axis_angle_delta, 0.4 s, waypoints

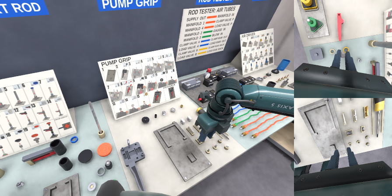R 338 -300 109, 0 0 -100, 18 -98 0, 26. L 267 434 118, 5 25 -97, 99 -16 1, 15. Base. Camera 112 -20 540, 74 -18 -65, -23 -97 0

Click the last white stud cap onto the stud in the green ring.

right position: 0.0 0.0 0.0
left position: -7.4 7.1 -1.5; rotation: 0.38 0.24 0.89 1.6; gripper: 0.7
base: 0.0 0.0 0.0
